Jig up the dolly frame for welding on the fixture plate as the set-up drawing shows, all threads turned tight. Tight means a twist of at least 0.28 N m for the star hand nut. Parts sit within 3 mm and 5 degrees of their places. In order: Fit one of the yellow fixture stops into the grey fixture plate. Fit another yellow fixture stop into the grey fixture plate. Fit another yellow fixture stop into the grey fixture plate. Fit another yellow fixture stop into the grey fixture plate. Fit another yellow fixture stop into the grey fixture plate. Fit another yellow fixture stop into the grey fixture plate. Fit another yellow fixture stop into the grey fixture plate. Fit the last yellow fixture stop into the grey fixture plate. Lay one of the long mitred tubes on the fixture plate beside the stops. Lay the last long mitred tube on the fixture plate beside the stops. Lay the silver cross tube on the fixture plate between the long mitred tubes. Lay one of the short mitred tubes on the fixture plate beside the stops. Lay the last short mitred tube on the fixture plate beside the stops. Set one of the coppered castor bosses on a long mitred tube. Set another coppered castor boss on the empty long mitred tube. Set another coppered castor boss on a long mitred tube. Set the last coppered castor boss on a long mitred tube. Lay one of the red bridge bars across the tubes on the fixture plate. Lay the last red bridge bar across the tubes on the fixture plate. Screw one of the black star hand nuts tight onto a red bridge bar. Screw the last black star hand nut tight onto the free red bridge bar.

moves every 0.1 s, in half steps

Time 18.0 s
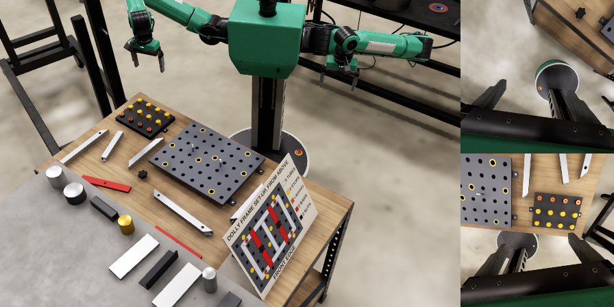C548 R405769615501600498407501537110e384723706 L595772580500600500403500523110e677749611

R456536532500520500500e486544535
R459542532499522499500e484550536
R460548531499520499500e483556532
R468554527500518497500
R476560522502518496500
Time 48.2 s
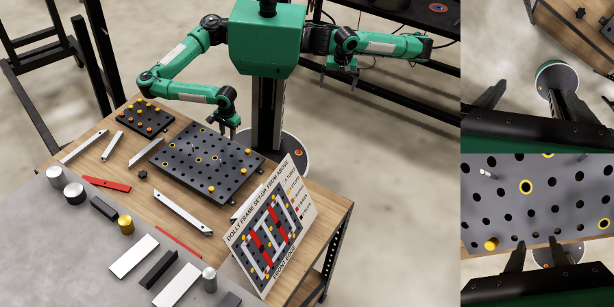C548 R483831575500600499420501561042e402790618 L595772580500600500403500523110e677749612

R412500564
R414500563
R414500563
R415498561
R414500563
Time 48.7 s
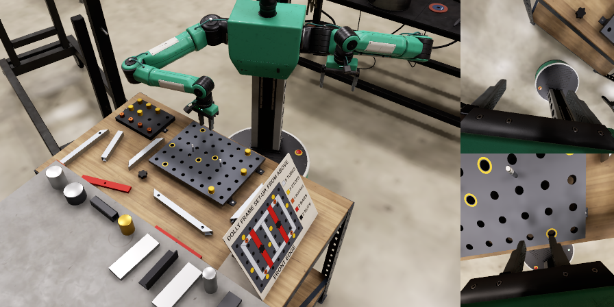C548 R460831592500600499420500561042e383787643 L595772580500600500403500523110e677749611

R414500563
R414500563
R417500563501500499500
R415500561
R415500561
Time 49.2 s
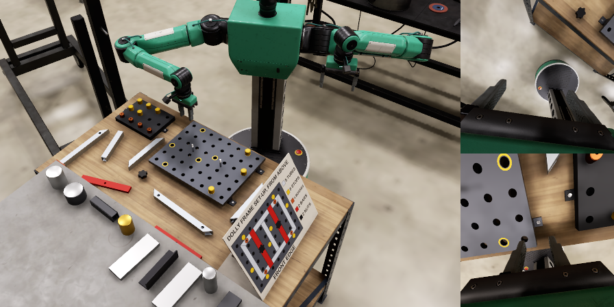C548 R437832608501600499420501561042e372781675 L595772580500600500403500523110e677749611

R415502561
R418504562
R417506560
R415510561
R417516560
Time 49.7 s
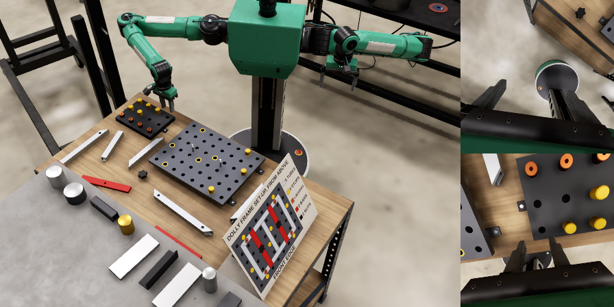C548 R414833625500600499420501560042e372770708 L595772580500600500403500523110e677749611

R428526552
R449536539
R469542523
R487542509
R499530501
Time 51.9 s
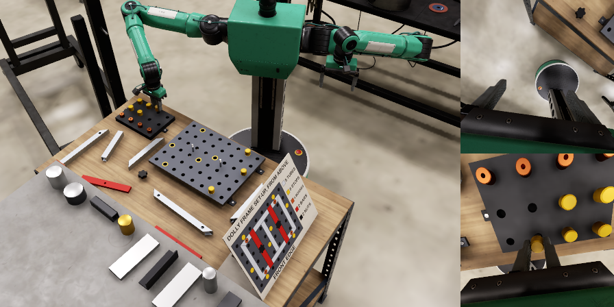C548 R402839632500600500420500561023e375764719 L595772580500600500403500523110e677749611

R555450442
R567464428
R568478424e481546382
R571484421e490542374
R574488421e499536371
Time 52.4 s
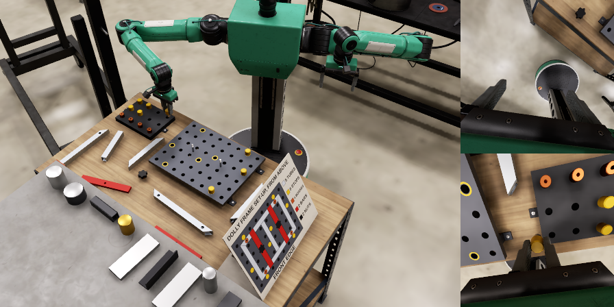C548 R419830613500600500420500561023e371776692 L595772580500600500403500523110e677749611

R574492421
R573494422
R571496421
R571496421499500501500
R571496421
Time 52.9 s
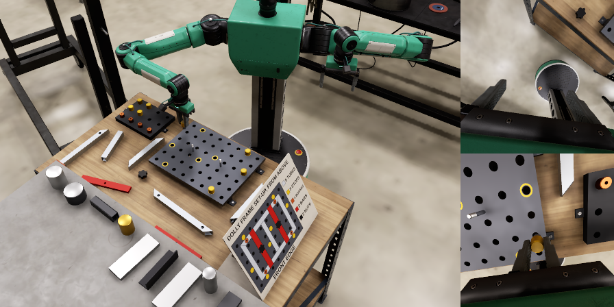C548 R439829591500600500420500561023e376784658 L595772580500600500403500523110e677749611

R574498421
R573500422
R573500420
R573500420
R571504421
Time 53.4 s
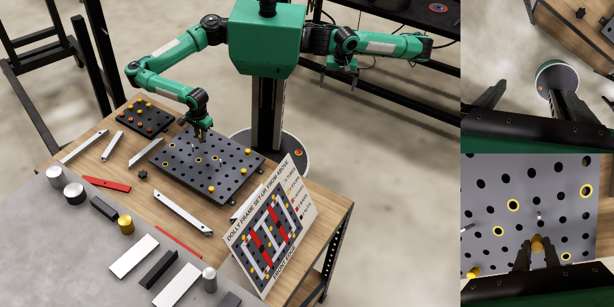C548 R459830569500600501420499561023e391788630 L595772580500600500403500523110e677749611

R568508424
R557514437
R537520458
R519518480
R504510496
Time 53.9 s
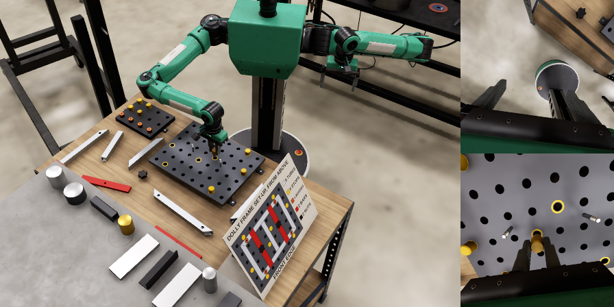C548 R472834554500600501420499561023e405790616 L596773580500600500403500523110e677749612

hold
R497498503
hold
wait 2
R497498503
hold
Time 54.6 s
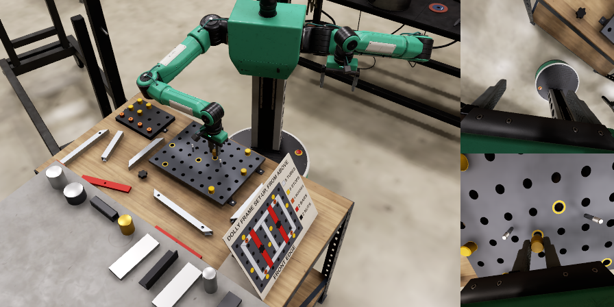C548 R472835554500600500420500561023e404791617 L596773580500600500403500523110e677749612

hold
R498498504
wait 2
R499504501
R497512503
R498516504
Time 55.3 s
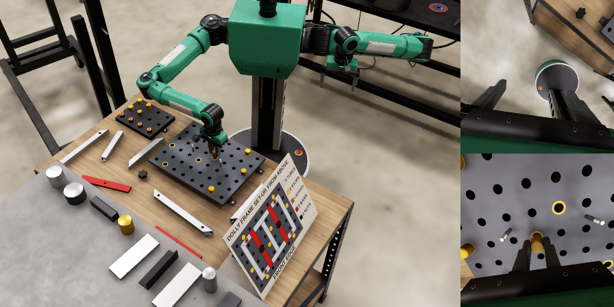C548 R472837554500600500420500561023e404791617 L595773580500600500403500523110e677749612

R500516503
R500520503
R498520504
R498512504
hold
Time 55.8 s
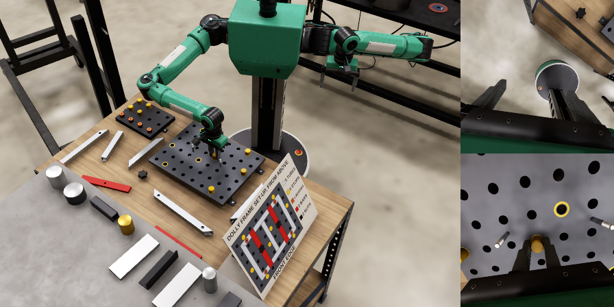C548 R472841554500600500420500561023e404793618 L595773580500600500403500523110e677749612

hold
R498502504500500500515
hold
hold
hold
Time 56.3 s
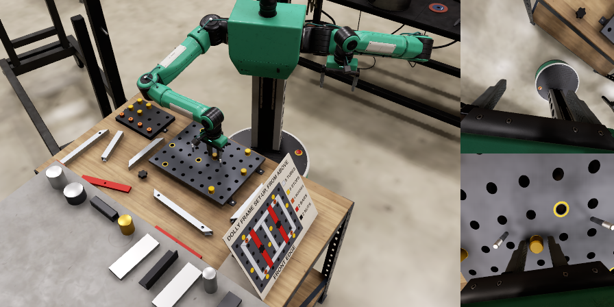C548 R472841554500600500420500561038e404794618 L595773580500600500403500523110e677749612

R497486503
R496464504
R478454520
R451458545
R428472561500500500504
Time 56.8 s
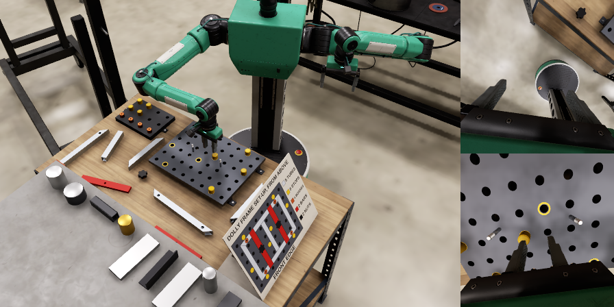C548 R465833560500600499420500561038e399790622 L596773580500600500403500523110e677749612

R419484569
R418494570
R418498570
R421500567
R420500570
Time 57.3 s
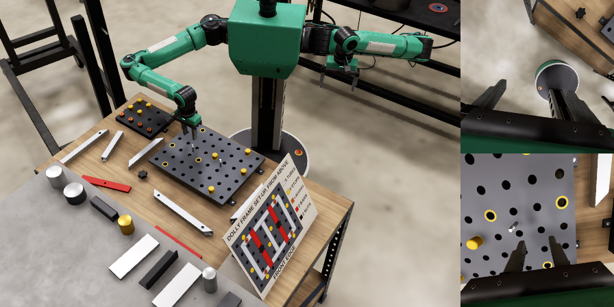C548 R443832578500600499420501561042e382787645 L595772580500600500403500523110e677749612

R419500571
R418498570
R419500569
R419500569
R419500569
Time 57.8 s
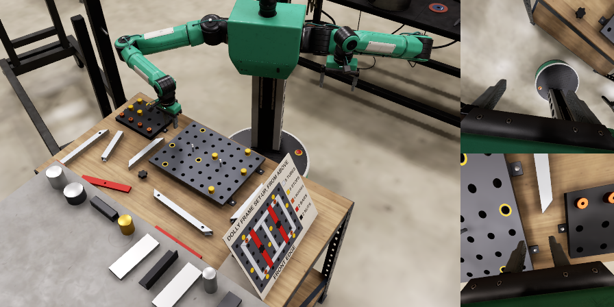C548 R420832597500600499420500561042e372782673 L595772580500600500403500523110e677749611

R421500570
R419500569
R421502567
R421504567
R422506569
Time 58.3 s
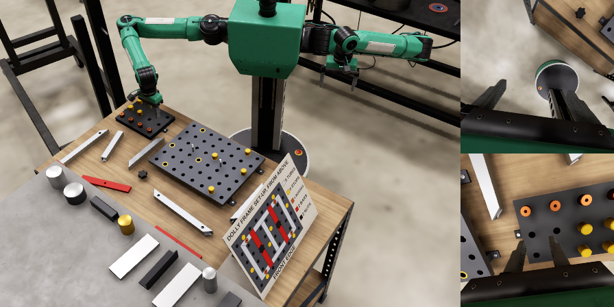C548 R398833615500600499420500560042e371773702 L595772580500600500403500523110e677749611

R422508569501500499500
R421514567
R432524557e516476559
R450536543e511490536
R469540526
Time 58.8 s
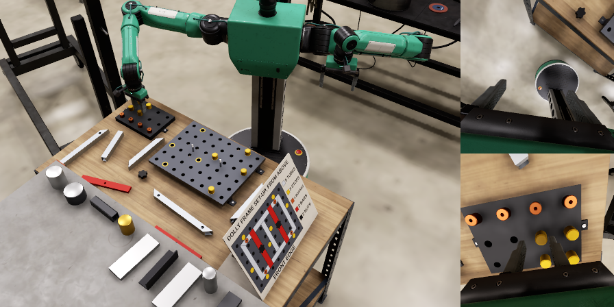C548 R381840630501600500420501560042e376765720 L595772580500600500403500523110e677749611

R490542512
R500532503
hold
hold
hold
hold
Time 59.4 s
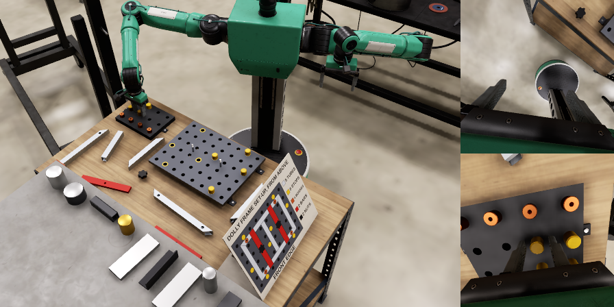C548 R380845631500600500420500560042e376765720 L595772580500600500403500523110e677749611

hold
R503498500
hold
R504498502
hold
R501498501
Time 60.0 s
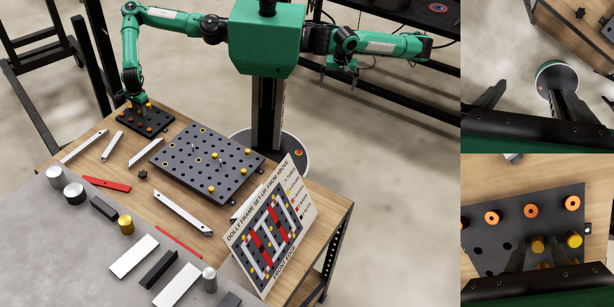C548 R380845630500600500420500560042e376765720 L595772580500600500403500523110e677749611

R501498501500500500460
R501498501500500500460
R501498501500500500470
hold
R503494500
R501476501
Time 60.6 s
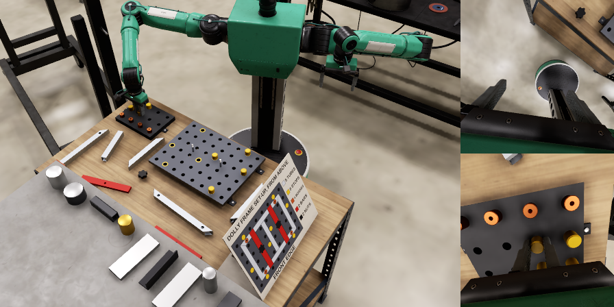C548 R380845631500600500420500560023e376765720 L595772580500600500403500523110e677749611

R503452500
R509428495
R518412484
R534418466
R550436448
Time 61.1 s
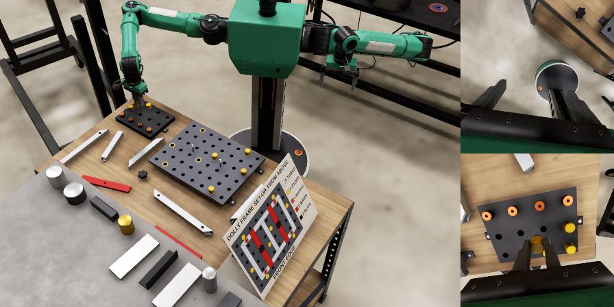C548 R384827626501600500420501560023e375765719 L595772581500600500403500523110e677749611

R564458433
R570478428
R573490425499500501500
R573496425
R573496425
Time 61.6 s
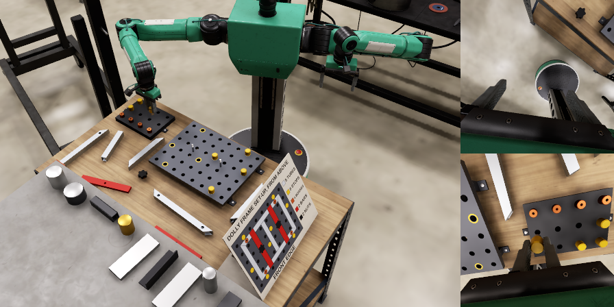C548 R402821607500600500420500560023e371774694 L595772580500600500403500523110e677749611

R574496424e505530384
R574498424e511520387
R573498425e519522388
R573496425e525520391
R573498425
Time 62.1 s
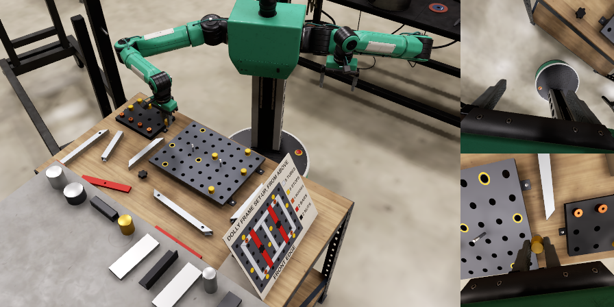C548 R422821586500600500420500561023e374781664 L595772580500600500403500523110e677749611

R574496424
R573498425
R573498425
R573496425
R573496425
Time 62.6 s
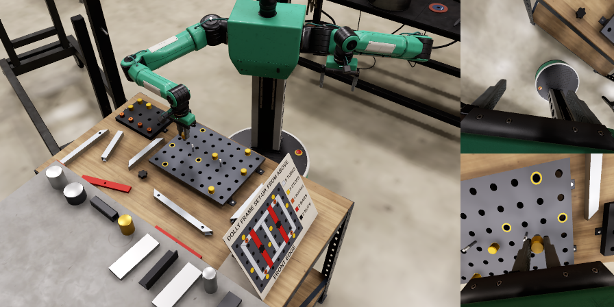C548 R442821564500600501420500560023e387784636 L595772580500600500403500523110e677749611

R567504431
R552530447
R534556466
R513560485
R503548497
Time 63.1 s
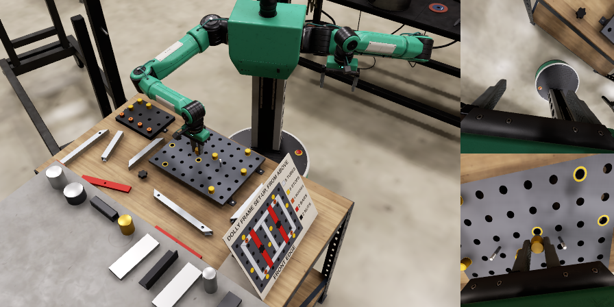C548 R454831551500600500420500561023e397789624 L596773580500600500403500523110e677749612

R500526503
hold
hold
hold
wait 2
R497498503
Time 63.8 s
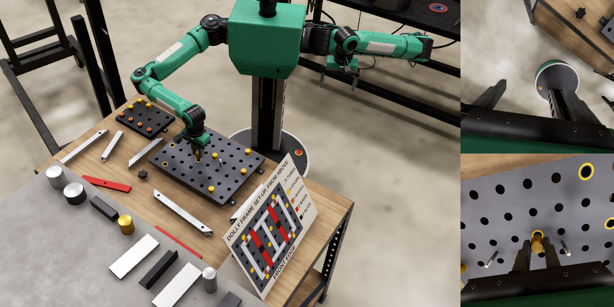C548 R454835551500600500420500560023e397790624 L595773580500600500403500523110e677749612

hold
hold
hold
R497504503
R497512503
R497516503
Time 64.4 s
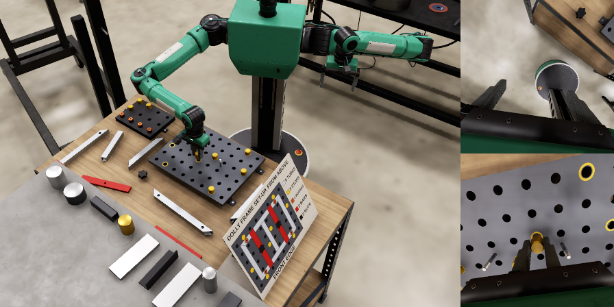C548 R454837551500600500420500560023e397791624 L595773580500600500403500523110e677749612

R499516501
R500520503
R497526503
R497516503
hold
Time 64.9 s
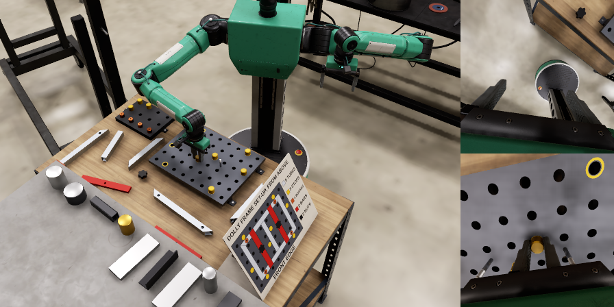C548 R454841551501600500420501560023e397793625 L595773580500600500403500523110e677749612

hold
R497500503500500500515
hold
hold
hold
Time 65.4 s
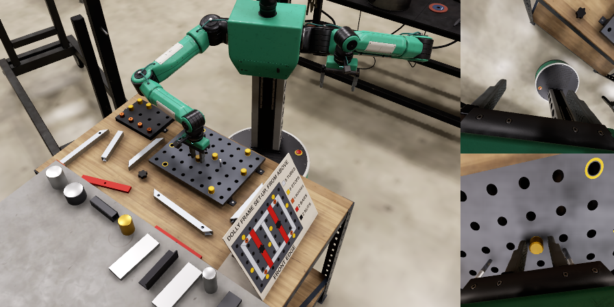C548 R454841551501600500420500560038e397793625 L595773580500600500403500523110e677749612

R500484503
R500462503
R493440510
R482426522
R463436539
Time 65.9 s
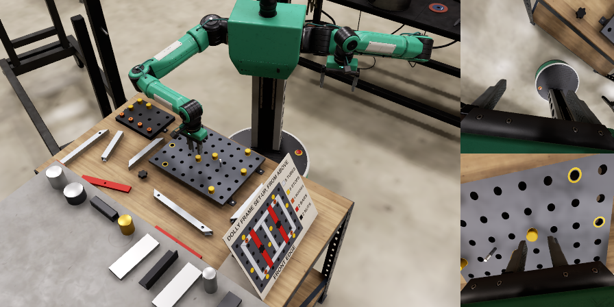C548 R451828554501600500420501560038e395788626 L596773580500600500403500523110e677749612

R442464561
R427490575501500501504
R424498580
R424500580
R424500580
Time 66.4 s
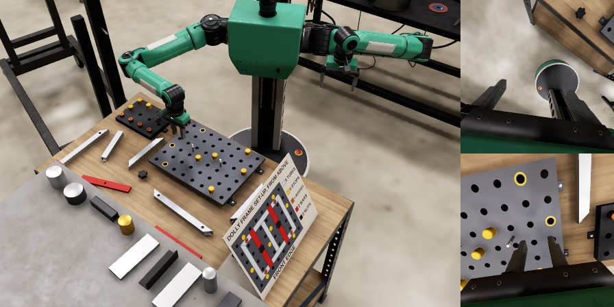C548 R432826574500600500420500560038e381785647 L595772580500600500403500523110e677749612

R424500580
R424500580
R424500580
R426498579
R424498580
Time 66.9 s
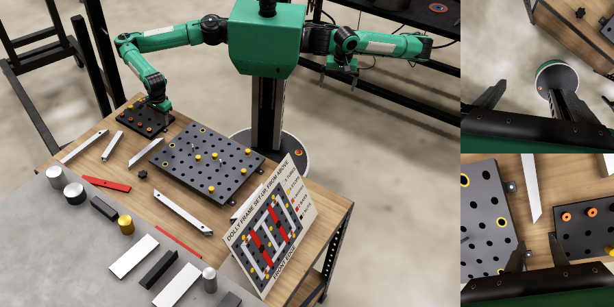C548 R411826595500600500420500560042e372780676 L595772580500600500403500523110e677749611

R426498579
R427500580
R426500579
R424500580
R426498579
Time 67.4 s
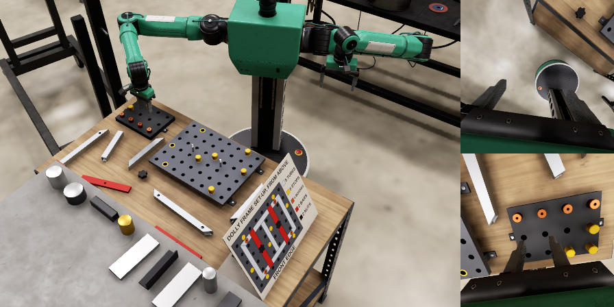C548 R390826617500600500420500560042e372771705 L595772580500600500403500523110e677749611

R426502579
R427506578e523470579
R429518576501500499500
R430532572
R445550558500500500500
